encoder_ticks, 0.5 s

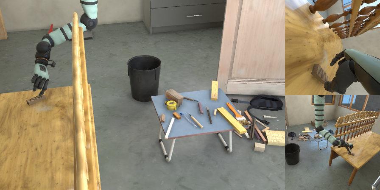R joints 79 -2 83 -59 -30 -58, 288 -341 447, 31 -55 -78, 92 38 10, 32, tips 15 14 124, 23 79 125, 5 45 69, -11 40 62, -27 37 56. Torso joints 20. Base. Camera 1784 -127 1330, -82 19 -55, 23 97 -2
2946,2023,2995,1373,1709,1389,32,15,14,124,23,79,125,5,45,69,-11,40,62,-27,37,56,20,0,0,2048

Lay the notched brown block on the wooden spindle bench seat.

3001,1948,3210,1237,1648,1539,60,15,-6,124,25,99,126,5,44,74,-11,40,66,-27,38,59,20,0,0,2048
